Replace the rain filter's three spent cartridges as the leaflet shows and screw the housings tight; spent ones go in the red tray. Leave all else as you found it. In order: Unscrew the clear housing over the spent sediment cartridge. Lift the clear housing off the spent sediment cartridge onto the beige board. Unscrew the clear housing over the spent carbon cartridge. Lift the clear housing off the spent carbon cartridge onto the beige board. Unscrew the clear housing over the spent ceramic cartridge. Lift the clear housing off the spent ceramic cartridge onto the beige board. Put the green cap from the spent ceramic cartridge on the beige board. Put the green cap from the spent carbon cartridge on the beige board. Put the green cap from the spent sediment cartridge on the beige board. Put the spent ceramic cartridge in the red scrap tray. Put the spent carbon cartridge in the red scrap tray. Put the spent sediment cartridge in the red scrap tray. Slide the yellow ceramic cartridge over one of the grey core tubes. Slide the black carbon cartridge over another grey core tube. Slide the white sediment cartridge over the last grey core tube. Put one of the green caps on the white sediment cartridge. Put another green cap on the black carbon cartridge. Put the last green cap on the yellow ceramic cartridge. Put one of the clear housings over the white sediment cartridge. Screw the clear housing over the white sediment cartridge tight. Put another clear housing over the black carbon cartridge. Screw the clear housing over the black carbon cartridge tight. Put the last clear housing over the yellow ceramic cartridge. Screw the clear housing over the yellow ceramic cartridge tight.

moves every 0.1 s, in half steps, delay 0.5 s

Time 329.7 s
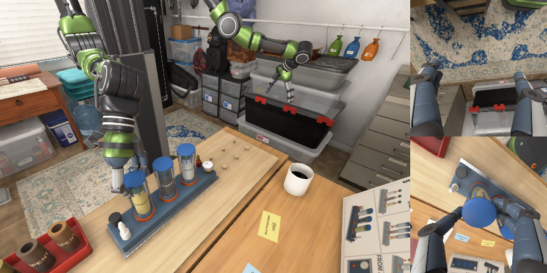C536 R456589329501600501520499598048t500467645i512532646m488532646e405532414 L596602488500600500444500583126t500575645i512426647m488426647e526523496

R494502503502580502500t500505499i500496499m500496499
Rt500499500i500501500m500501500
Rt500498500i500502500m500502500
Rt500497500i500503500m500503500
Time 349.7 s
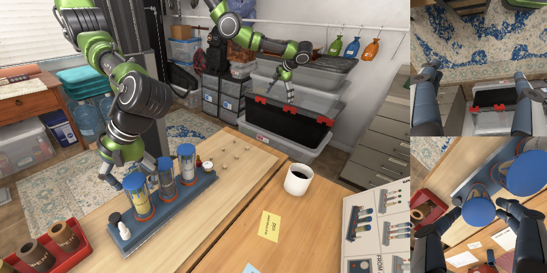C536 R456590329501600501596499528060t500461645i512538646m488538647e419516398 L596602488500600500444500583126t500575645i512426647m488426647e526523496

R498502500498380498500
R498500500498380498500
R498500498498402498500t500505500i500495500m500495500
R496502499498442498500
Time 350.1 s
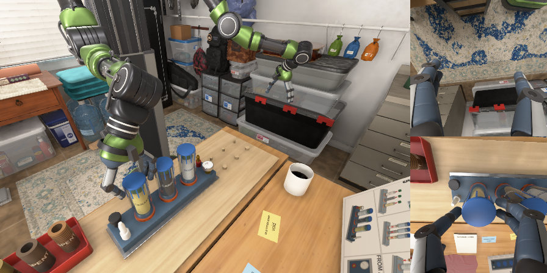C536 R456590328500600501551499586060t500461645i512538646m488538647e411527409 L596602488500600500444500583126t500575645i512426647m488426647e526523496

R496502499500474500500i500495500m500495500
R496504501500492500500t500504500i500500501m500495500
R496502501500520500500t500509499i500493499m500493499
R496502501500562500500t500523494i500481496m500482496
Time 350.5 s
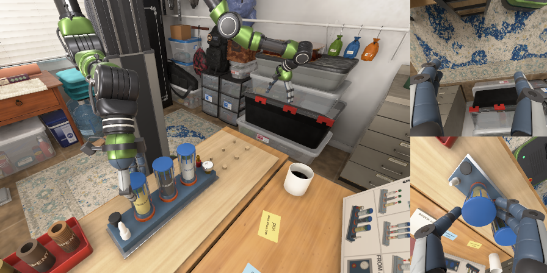C536 R457590329500600501478499598060t500461645i512538646m488538647e402534415 L596602488500600500444500583126t500575645i512426647m488426647e526523496

R496502501500598500500t500534486i500471491m500472491
R496502501500618500500t500531488i500475493m500475493
R496502501500624500500t500529490m500476494
R496500502500624502500t500526492i500478495m500478495
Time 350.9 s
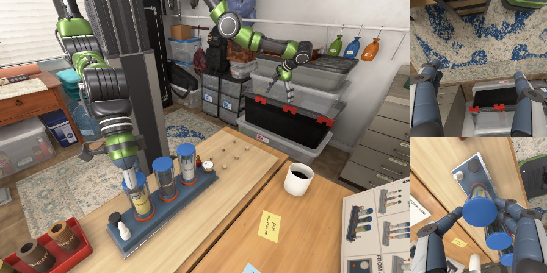C536 R456590328500600500462500592051t500466645i512535647m488534647e400534416 L596602488500600500444500583126t500575645i512426647m488426647e526522496

R496500502500624502500t500524493i500480495m500480495
R496500502500624502500t500522494i500481496m500481496
R496500502500622502500t500521494i500482496m500482496
R496500502500622502500m500483496
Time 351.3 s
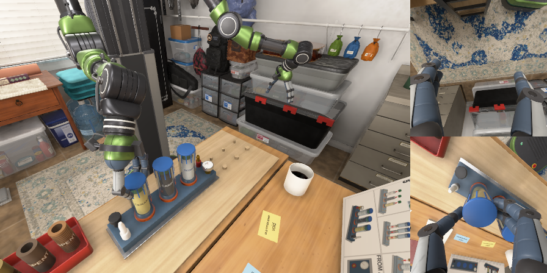C536 R456590328501600501520499598047t500469644i512532646m488532646e404532414 L596602488500600500444500583126t500575645i512426647m488426647e526523496

R496500502500598502500t500511498i500491499m500491499
R496500502500558502500t500501500i500500501m500500501
R496500502502520500500t500499500i500501500m500501500
R496502502502502500500t500498500i500502500m500502500
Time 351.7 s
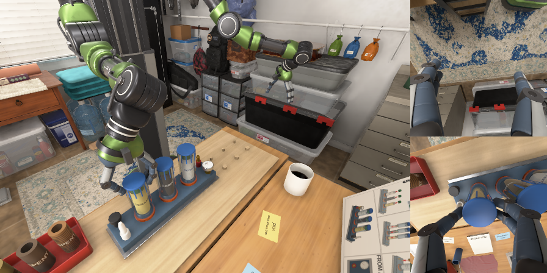C536 R456590329501600500588499547047t500468645i512532646m488532646e416521403 L596602488500600500444500583126t500575645i512426647m488426647e526523496

R498502500502474500500t500497499i500503499m500503499
R498502500500436500500t500495500i500505500m500504500
R498502500500402500500i500504500
R496502501498386500500t500497501i500502500
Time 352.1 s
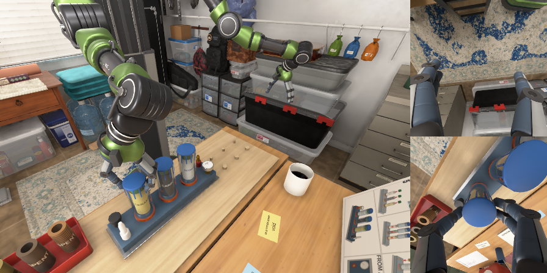C536 R456590329500600499600500506050t500467645i512534647m488534647e420513396 L596602488500600500444500583126t500575645i512426647m488426647e526523496

R496500501498382500500
R496504502498380500500
R498502500498380498500
R498502500500380498500
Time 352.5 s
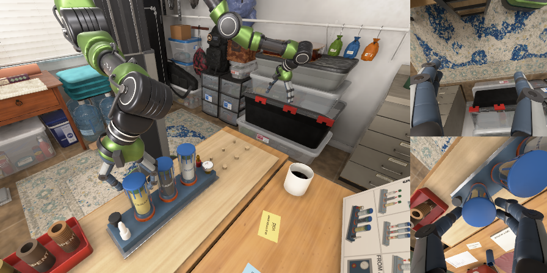C536 R456591329500600501596499529058t500463645i512537647m488537647e419516398 L596602488500600500444500583126t500575645i512426647m488426647e526523496

R498502500498380498500
R498500500498380498500
R498502498498404498500t500505500i500495500m500495500
R498500498498442498500
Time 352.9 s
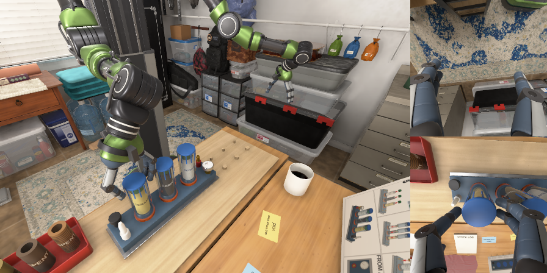C536 R456590328500600501551499586060t500460645i512538647m488536647e411527409 L596602488500600500444500583126t500575645i512426647m488426647e526523496

R498502498498474500500t500505500i500495500m500495500
R496502501t500501500i500499500m500499500
R496502501500520500500t500508499i500493499m500493499
R494502501502562500500t500521494i500483496m500483496
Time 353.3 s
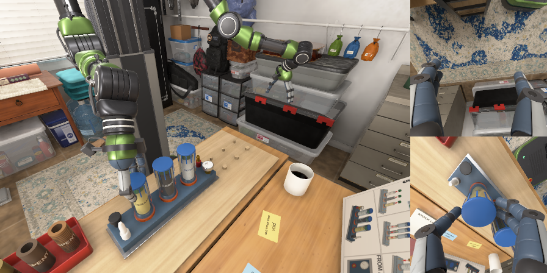C536 R456591329500600501478499598060t500461645i512538647m488538647e402534415 L596602488500600500444500583126t500575645i512426647m488426647e526523496

R494502501502598500500t500533487i500473492m500473492
R496502501500618500500i500475493
R496500501498624500500t500528490i500479495m500478494
R496500502498624502500t500524493i500481496m500480495
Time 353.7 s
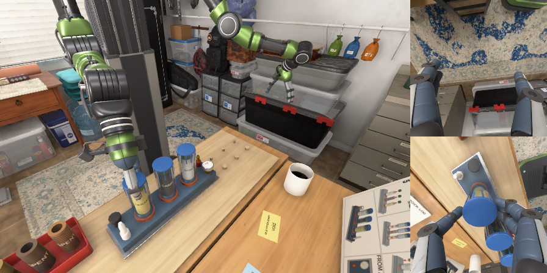C536 R457590329500600500462500592052t500465645i512535647m488534647e400534416 L596602488500600500444500583126t500575645i512426647m488426647e526522496

R494500503500624502500t500522493i500482496m500482495
R496500502500624502500t500520494i500483496m500483496
R496500502500624502500i500484496m500484496
R496498502500622502500t500519495i500485497
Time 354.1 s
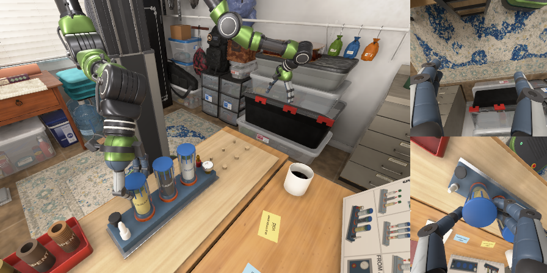C536 R456591328501600501520499598047t500468644i512532646m488532646e404532414 L596602488500600500444500583126t500575645i512426647m488426647e526523496

R494498503500598502500t500510498i500492499m500492499
R496498502500556502500t500501500i500500501m500500501
Rt500499500i500501500m500501500
Rt500498500i500503500m500502500
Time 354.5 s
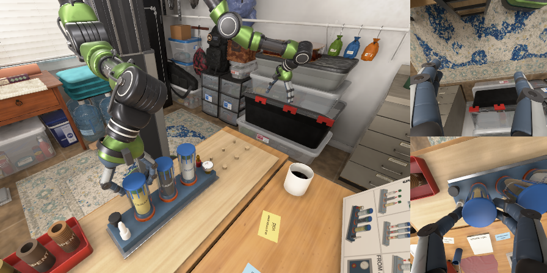C536 R456591329501600500588499547047t500468644i512532646m488532646e416521403 L596602488500600500444500583126t500575645i512426647m488426647e526523496

Rt500497500i500504500m500503500
Rt500497500i500504500m500504500
Rt500497500i500502500
hold
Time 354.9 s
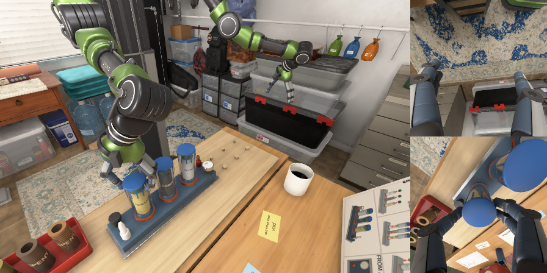C536 R456591329500600500600500505050t500466645i512534647m488533647e420513395 L596602488500600500444500583126t500575645i512426647m488426647e526523496

R498502500500476498500t500498501i500501500
R498502500500436498500
R496502501500402500500
R496500501500386500500
R496500501498382500500
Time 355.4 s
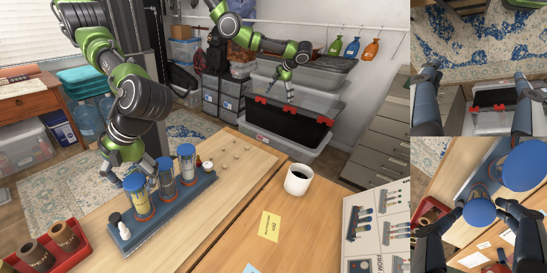C536 R456590329500600500600500505057t500463645i512538647m488537647e421512395 L596602488500600500444500583126t500575645i512426647m488426647e526523496

R496504502498380500500
R498502500498378500500
R496502501498378500500
R498502500498380498500m500503500
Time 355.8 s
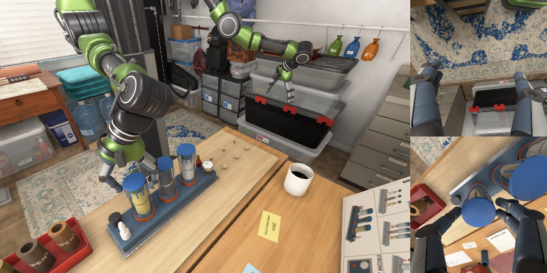C536 R456591329501600501593499537060t500461646i512538647m488538647e417519401 L596602488500600500444500583126t500575645i512426647m488426647e526523496

R498502500498380498500
R498500498498402498500t500505500i500495500m500495500
R496502499498440498500m500495500
Rt500505500i500495500m500495500
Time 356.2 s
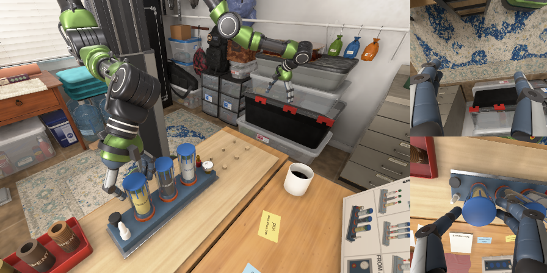C536 R456590329500600501534499594060t500461646i512538647m488537647e406531413 L596602488500600500444500583126t500575645i512426647m488426647e526523496

R496504501500492500500t500504500i500495500m500495500
R496502501500520500500t500510498i500493499m500492499
R496502501500562500500t500523493i500482496m500482496
R496502501500598500500t500533486i500474492m500474492
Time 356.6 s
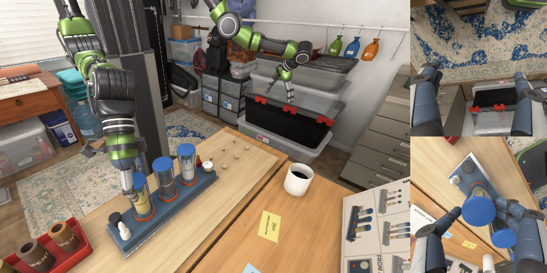C536 R456591329500600501472499596059t500462646i512538647m488538647e401534416 L596602488500600500444500583126t500575645i512426647m488426647e526523496

R496502501500618500500t500529489i500478494m500478494
R496502501500624500500t500527491
R496500501500624500500t500524493i500480495m500480495
R496500502500624502500t500523494i500481496m500481496
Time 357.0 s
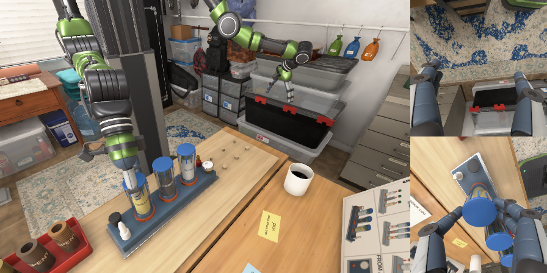C536 R456591329500600500464500593050t500466646i512534647m488533647e400534416 L596602488500600500444500583126t500575645i512426647m488426647e526522496

R496500502500624502500t500522494i500482496m500482496
R496500502500624502500t500521494i500483496m500483496
R496500502500622502500
R496500502500598502500t500511498i500492499m500492499
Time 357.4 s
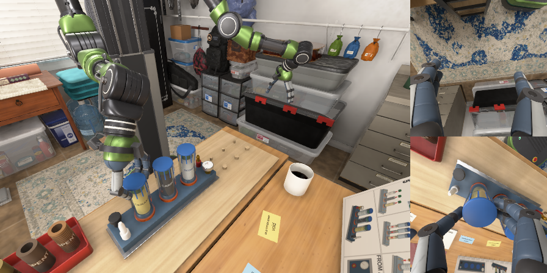C536 R456591328501600501530499596047t500468644i512532646m488532646e406531413 L596602488500600500444500583126t500575645i512426647m488426647e526523496

R496498502500556502500t500501500i500500501m500500501
R496500502t500499500i500501500m500501500
R496502502502502500500t500498500i500502500m500502500
R496502501502474500500t500497500i500503500m500503500
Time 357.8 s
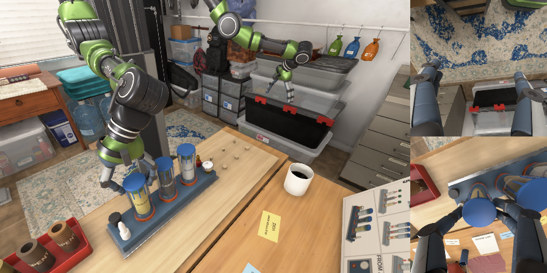C536 R456591329501600500592499538047t500468645i512532646m488532646e418518400 L596602488500600500444500583126t500575645i512426647m488426647e526523496

R498502500500434500500t500495500i500505500m500505500
R498502500500402500500i500504500
R498502500498386500500i500502500m500502500
R496500499498382500500
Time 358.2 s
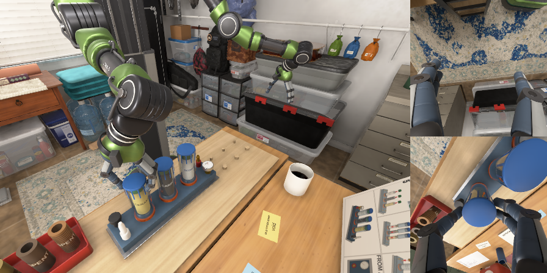C536 R456591329500600499600500505051t500466645i512534647m488534647e420513395 L596602488500600500444500583126t500575645i512426647m488426647e526523496

R496502502498380500500
R498500500498380498500i500502500
R498502500500380498500
R498502500498380498500m500503500
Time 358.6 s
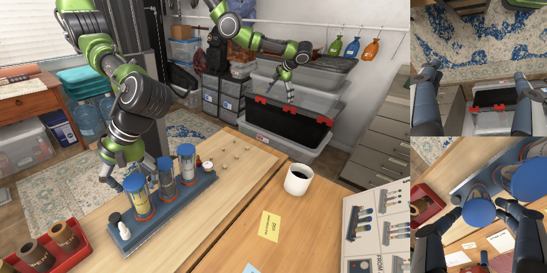C536 R456591328500600501589499546059t500461645i512537647m488538647e415522403 L596602488500600500444500583126t500575645i512426647m488426647e526523496

R498502500498380498500
R498502498498404498500t500505501i500495500m500495500
R498502498498442498500m500495500
R498500498498474498500t500505500i500495500m500495500
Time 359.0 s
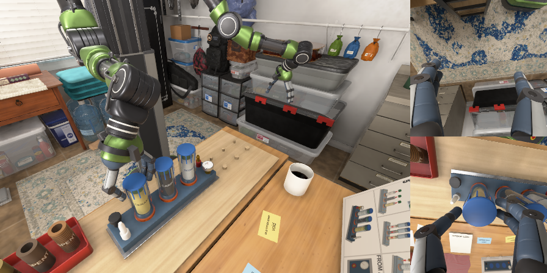C536 R456591329500600501534499594060t500461645i512538647m488537647e406531413 L596602488500600500444500583126t500575645i512426647m488426647e526523496

R496502501500490500500t500504500i500495500m500495500
R496502501500514500500t500508498i500493499m500493499
R496502501500546500500t500521494i500483496m500484496
R496502499500572500500t500532488i500475493m500475492
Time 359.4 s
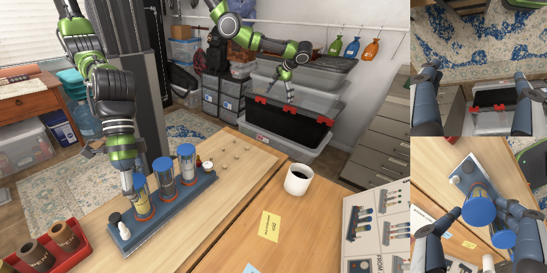C536 R456591329500600500467500595057t500463645i512537647m488536647e400534416 L596602488500600500444500583126t500575645i512426647m488426647e526523496

R496500501500584500500t500529490i500477494m500477494
R496500501500572500500t500527491
R496500501498544500500t500525492i500479495m500479495
Rt500523493i500481496m500480495
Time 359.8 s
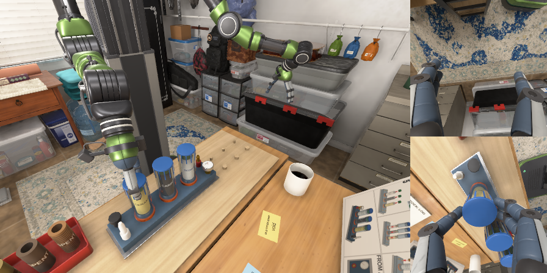C536 R456591329500600500463500593050t500467646i512534647m488533647e400534416 L596602488500600500444500583126t500575645i512426647m488426647e526522496

Rt500522494i500482496m500481496
Rt500521494
Ri500483496m500482496
R496500501500514500500
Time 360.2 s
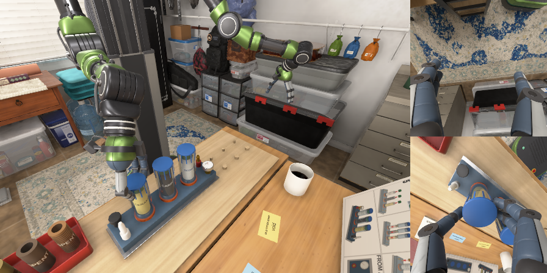C536 R456591328500600500511500599047t500468645i512533646m488533647e404532414 L596602488500600500444500583126t500575645i512426647m488426647e526523496

R496500501500530500500
R496500501500542500500
R496500501500550500500
R496500501500544500500
hold
